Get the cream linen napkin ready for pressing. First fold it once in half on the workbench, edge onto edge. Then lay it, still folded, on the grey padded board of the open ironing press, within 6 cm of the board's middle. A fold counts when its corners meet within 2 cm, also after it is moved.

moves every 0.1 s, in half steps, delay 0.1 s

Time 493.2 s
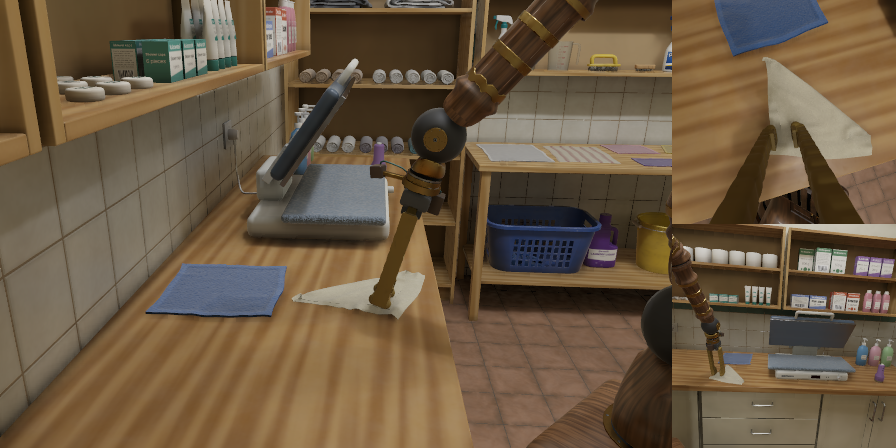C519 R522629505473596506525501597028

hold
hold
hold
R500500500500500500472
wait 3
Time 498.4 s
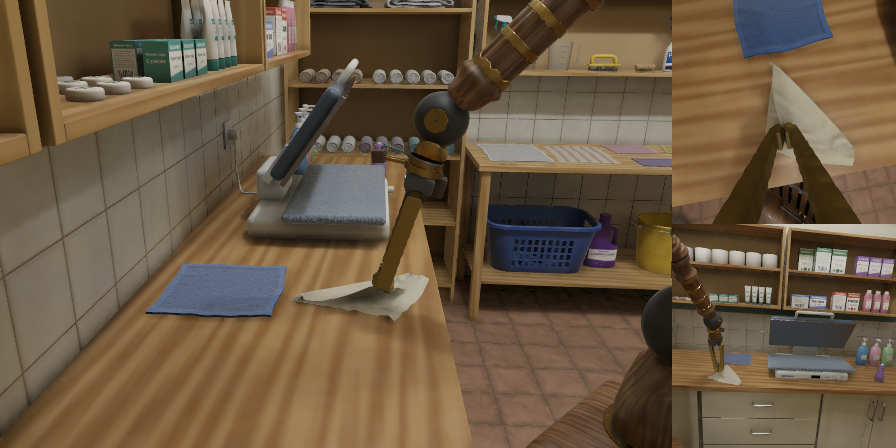C519 R522620506472596503512500599000

hold
hold
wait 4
R489480514499488498500
R477460526500476496500
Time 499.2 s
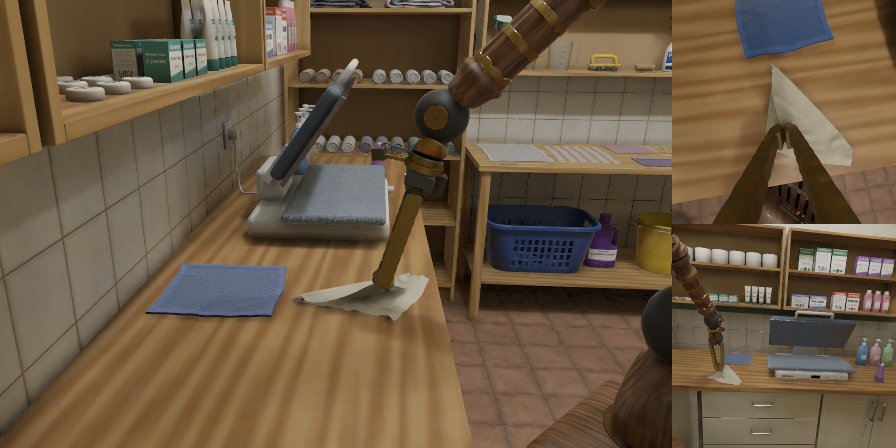C519 R522619507473596503511500599000

R469448537500468496500
R465446543500464496500
R466450551502460495500
R467458557502458495500
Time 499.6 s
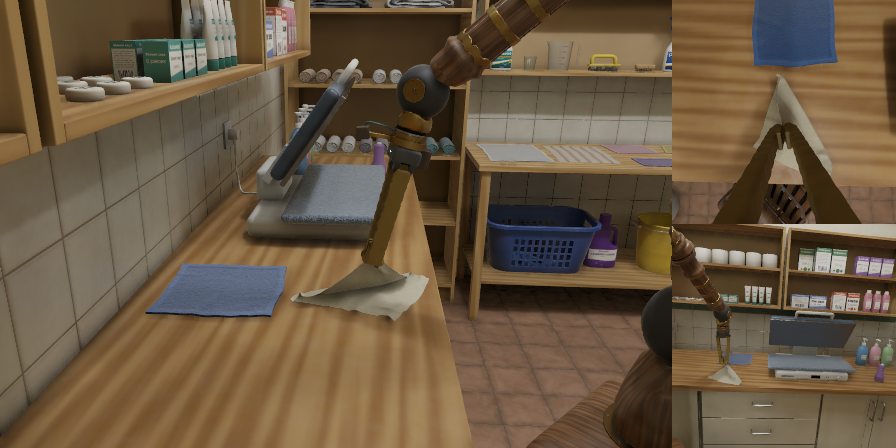C519 R516609514475597497489501599000

R467468562503454492500
R467480566503452492500
R468494568506452493500
R468508568506452495500
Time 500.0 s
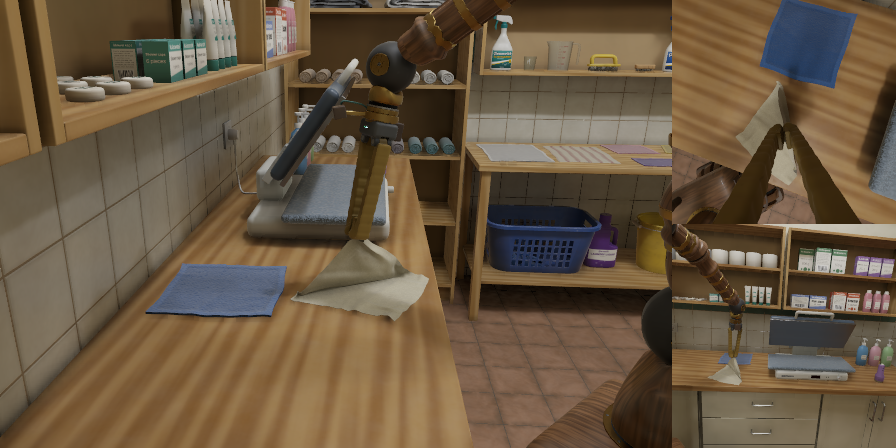C519 R509602527483598491457501590000

R469524565506454495500
R471536562506458495500
R473544555506462495500
R475550547505468497500
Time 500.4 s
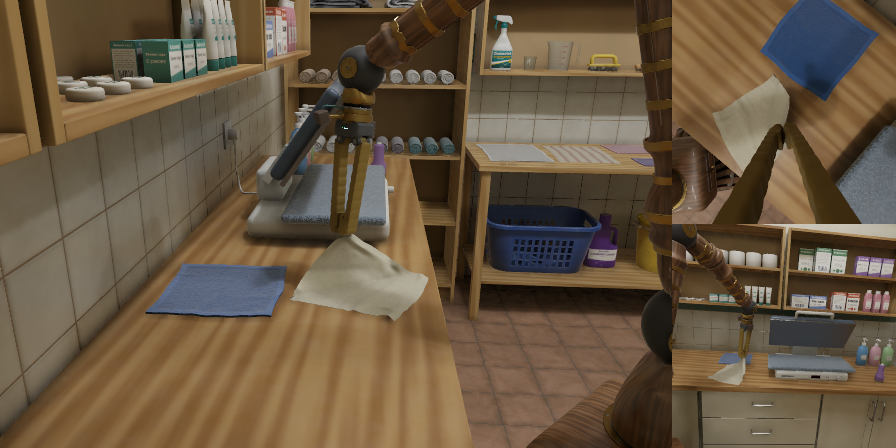C519 R502606541491599489429501570000

R478552537506472499500
R479552532504476500500
R480550527504480500500
R482548522504482498500
